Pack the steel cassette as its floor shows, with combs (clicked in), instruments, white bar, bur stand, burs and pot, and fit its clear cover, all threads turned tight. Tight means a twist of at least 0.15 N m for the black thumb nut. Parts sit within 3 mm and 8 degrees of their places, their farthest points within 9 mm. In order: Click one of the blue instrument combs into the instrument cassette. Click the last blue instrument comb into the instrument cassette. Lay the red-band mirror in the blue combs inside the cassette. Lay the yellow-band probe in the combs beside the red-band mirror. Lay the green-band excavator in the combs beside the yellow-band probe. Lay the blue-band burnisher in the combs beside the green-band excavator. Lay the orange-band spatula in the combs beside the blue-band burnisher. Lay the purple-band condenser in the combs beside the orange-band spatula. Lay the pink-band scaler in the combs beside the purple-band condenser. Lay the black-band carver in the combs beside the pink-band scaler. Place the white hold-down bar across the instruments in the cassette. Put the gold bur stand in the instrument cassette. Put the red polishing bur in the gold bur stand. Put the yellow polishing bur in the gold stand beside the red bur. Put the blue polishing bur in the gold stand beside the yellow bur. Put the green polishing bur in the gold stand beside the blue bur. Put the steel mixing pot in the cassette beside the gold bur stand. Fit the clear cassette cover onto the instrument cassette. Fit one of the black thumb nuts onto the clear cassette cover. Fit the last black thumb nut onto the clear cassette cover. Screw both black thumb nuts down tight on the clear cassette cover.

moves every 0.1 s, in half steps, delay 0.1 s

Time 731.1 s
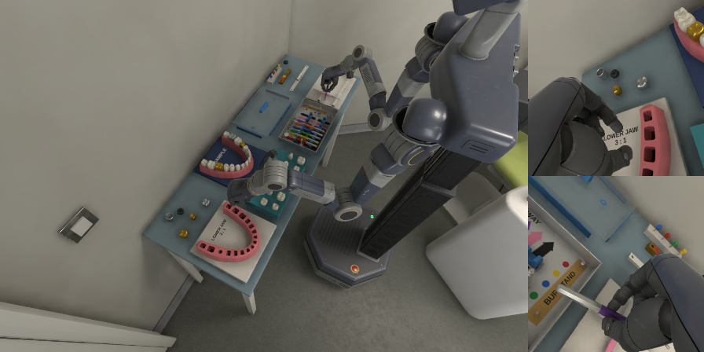C558 R582733522501600500404501528000t515537624i516557625m507544565r490541558l479541552e625709450 L482713363500600500597500477008t515469624i515437625m506456575r490460566l479461560e569707352

R466498424497424502500e477494508
R467500426497426502500e476494507
R464502425497426499500
R464514425497426499500
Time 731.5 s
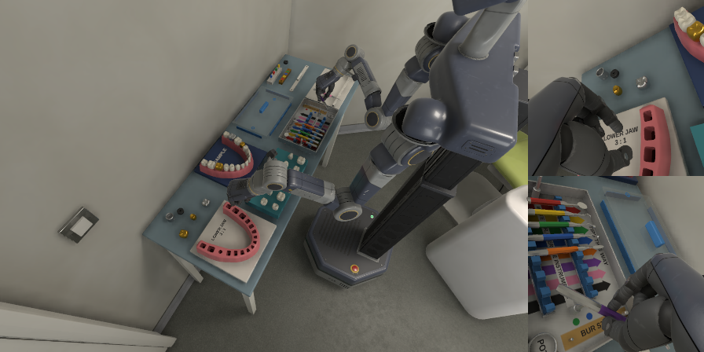C558 R574732505501600499404500471000t515537624i516557625m507544565r490541558l479541552e622708451 L482713363500600500597500477008t515469624i515437625m506456575r490460566l479461560e569707352

R468528428497428502500
R472542437497436502500
R477546448498448501500
R486538466498468501500
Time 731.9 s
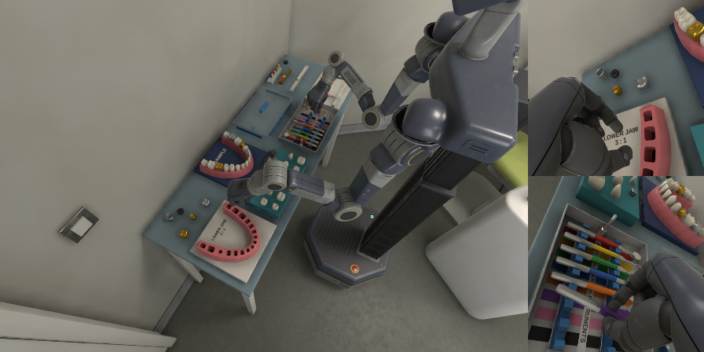C558 R565739488501600498437499423000t515537624i516557625m507544565r490541558l479541552e619708452 L482713363500600500597500477008t515469624i515437625m506456575r490460566l479461560e569707352

R494526485498484501500
R499514496
R502504499
R503498501500500500500
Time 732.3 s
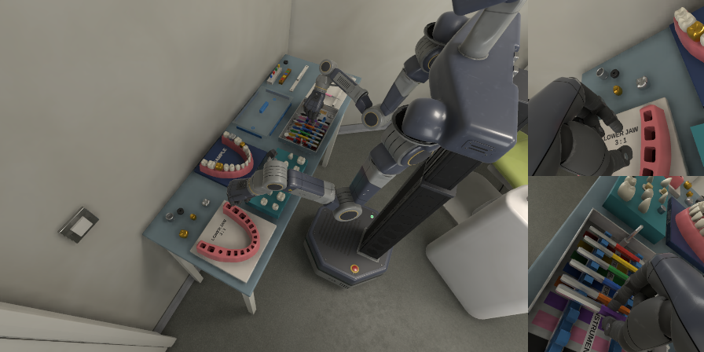C558 R564745485501600498446499416000t515537624i516557625m507544565r490541558l479541552e619708452 L482713362500600500597500477008t515469624i515437625m506456575r490460566l479461560e569707352

R503498501
R502500499
R502508499
R503514501
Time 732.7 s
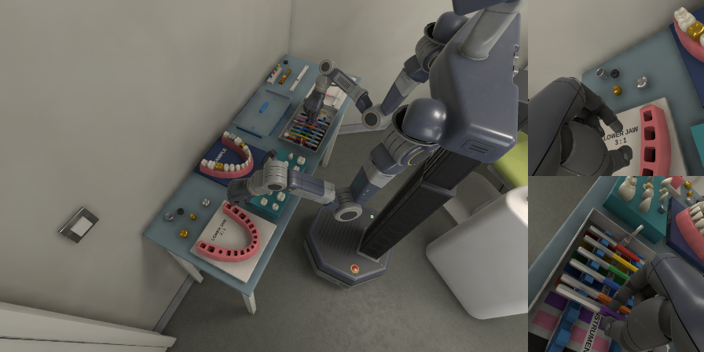C558 R564745484501600498446499416000t515537624i516557625m507544565r490541558l479541552e619708452 L482713363500600500597500477008t515469624i515437625m506456575r490460566l479461560e569707352

R503518501500502500500
R503520501t501504499i501496499r500501499
R503514501t500501500i500499500r500501500
R503508501t500499500i500501500r500499500
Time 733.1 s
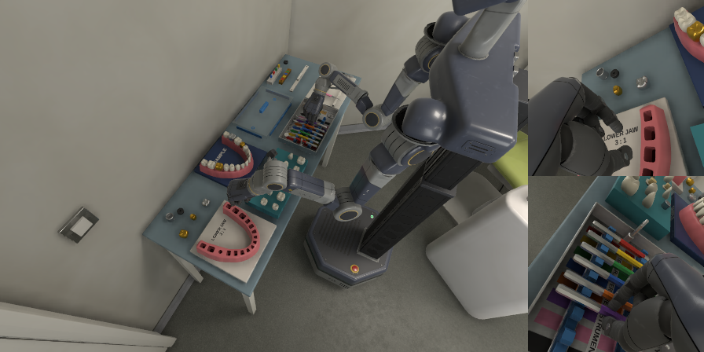C558 R564749484502600497446499416000t515537624i516557625m507544565r490542558l479541552e620708452 L482713363500600500597500477008t515469624i515437625m506456575r490460566l479461560e569707352

R503502501t500498500i500502500r500499500
R504498502
hold
hold
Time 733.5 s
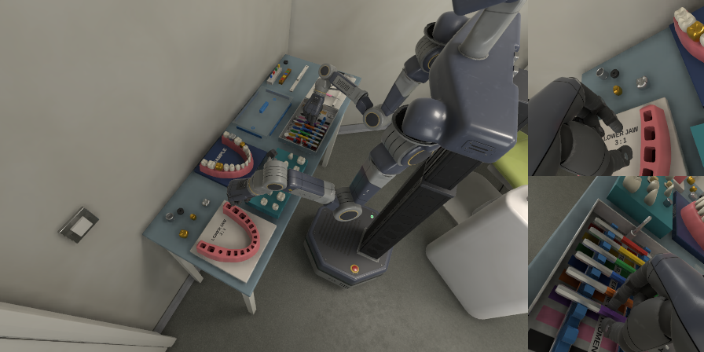C558 R564750485502600498445499416002t515535624i516560625m507544565r491541558l479541552e621708452 L482713363500600500597500477008t515469624i515437625m506456575r490460566l479461560e569707352

hold
R503490501
R504476502
R505458511e478494503
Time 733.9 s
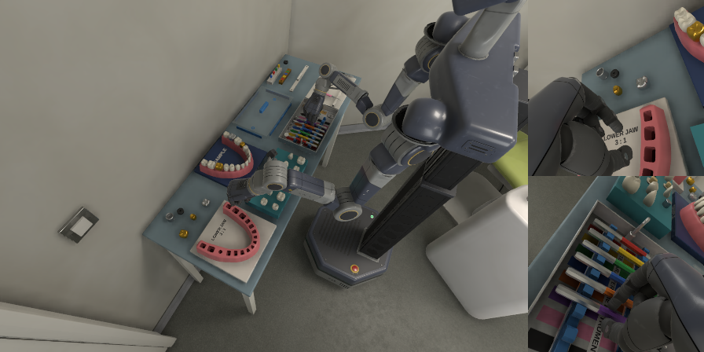C558 R564748485502600498445499416003t515534624i516560625m507544565r491541558l479541552e620708452 L482713363500600500597500477008t515469624i515437625m506456575r490460566l479461560e569707352

R509446520t500498500i499501500m500499503r500500502l500499502e468490507
R512454525t500497500i499502500m500499505l501498503e474490515
R513466530501498502500m500500504r500499506l500498505e502500535
R514474532i500502500m500500502l500499504e528508556
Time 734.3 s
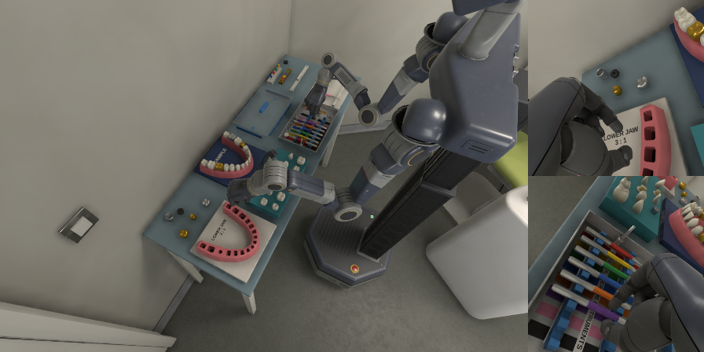C558 R565738490501600498446499416005t515532624i515561625m507543568r491541560l479540555e616706454 L482713362500600500597500477008t515469624i515437625m506456575r490460566l479461560e569707352

R516476530i500501500m499500502r499500504l500500503e541508564
R517480537r499500502e540502567
R523486552500498500500m500500502r500500502l500500502e535494570
R530490566m500500502e530488574
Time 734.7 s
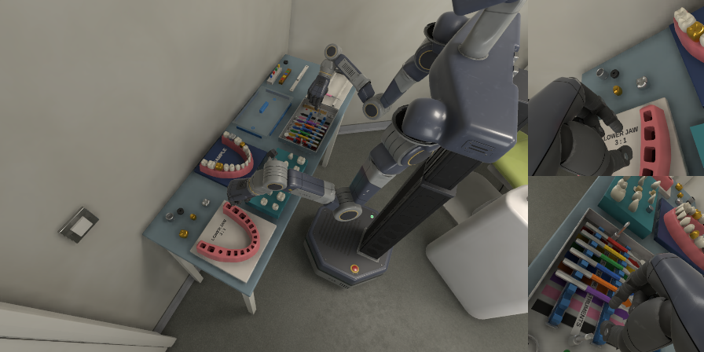C558 R569733498501600498446499416006t515532624i516563625m506543570r490540565l479539558e623708467 L482713363500600500597500477008t515469624i515437625m506456575r490460566l479461560e569707352

R538496581500498500500m500500502r500500501e527484571
R541506593501498502500m500500502e518480570
R543512599503496501500m500500502e509474564
R543516599503496501500
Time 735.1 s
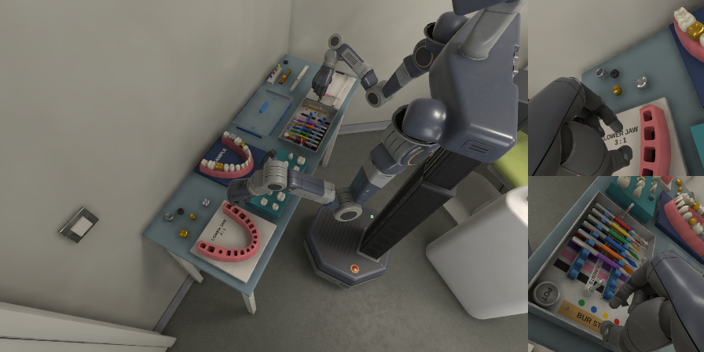C558 R576734516500600498448499415006t515532624i515563625m506543573r490540566l478539560e629704482 L482713363500600500597500477008t515469624i515437625m506456575r490460566l479461560e569707352

R538518588
R530520574503498501500
R522518550
R513516527
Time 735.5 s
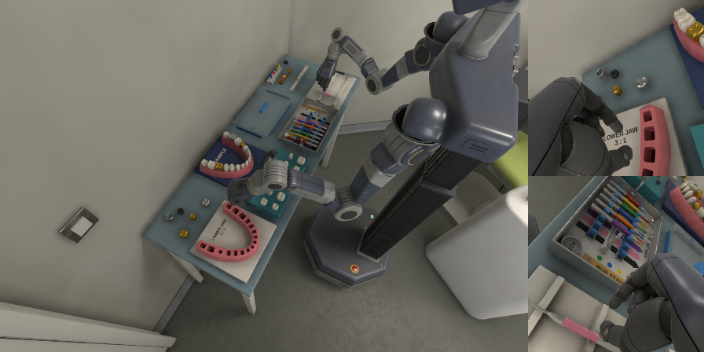C558 R584738535500600499450500414006t515532624i515563625m506543574r490540566l478539560e630698494 L482713363500600500597500477008t515469624i515437625m506456575r490460566l479461560e569707352

R507510510
hold
hold
R502498499
hold
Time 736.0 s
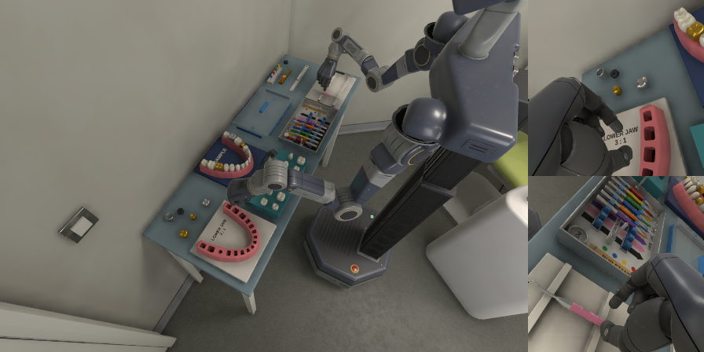C558 R585740537500600500450500414006t515532624i515563625m506543574r490540566l478539560e630696497 L482713363500600500597500477008t515469624i515437625m506456575r490460566l479461560e569707352

R502502499
R502516496500498500500
R504528495
R504536495501498502500
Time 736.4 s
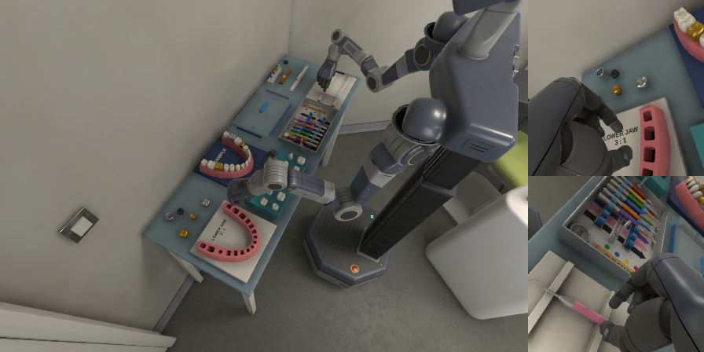C558 R585743537500600500451500413006t515532624i515563625m506543574r490540566l478539560e630697496 L482713363500600500597500477008t515469624i515437625m506456575r490460566l479461560e569707352

R505536497501498502500t500503500i500496500
R505526497
R502512499i500496500
Ri500498499
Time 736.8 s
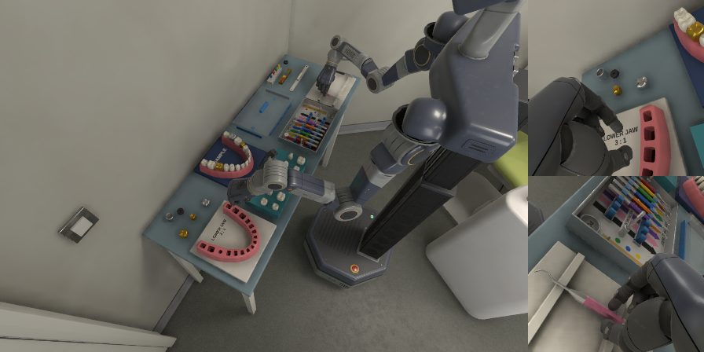C558 R586749537500600500451500413002t515534624i516560625m506543574r490540566l478539560e630697496 L482713363500600500597500477008t515469624i515437625m506456575r490460566l479461560e569707352

Rt500499500i500499500
Rt501500500i500499500
Rt501505499i501495499m500500498r500500498l501500498
Rt501506499i501493498m500500497r500500497
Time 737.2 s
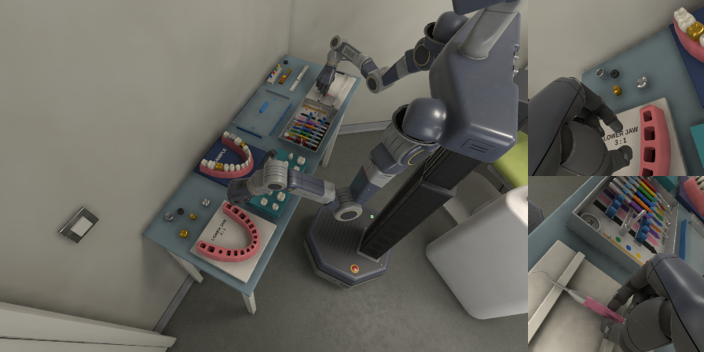C558 R585749537500600500451500413001t515534624i516558625m506543574r490540566l478539560e630697496 L482713363500600500597500477008t515469624i515437625m506456575r490460566l479461560e569707352

R502492499m500500497l501501497
R502480499m500500497r500500497
R502472499t500506498m500500497r500500497l501500497
R502472496m500500497l500500498
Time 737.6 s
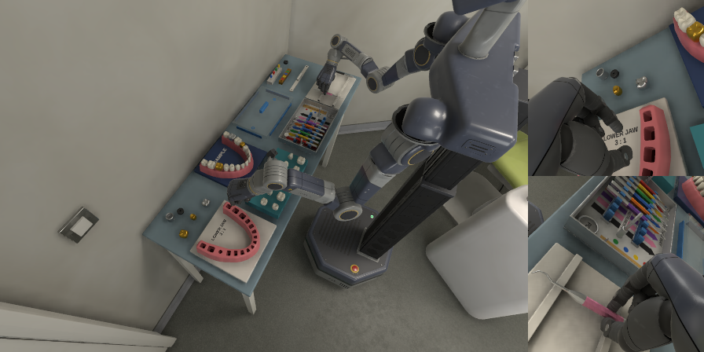C558 R585747537500600500451500413000t515535624i516556625m506543570r490540562l479540557e630697496 L482713363500600500597500477008t515469624i515437625m506456575r490460566l479461560e569707352

R502476499m500500497r500500497l500500498
R502486499
R502494499i501494498m500500497r500501498l500501498
hold
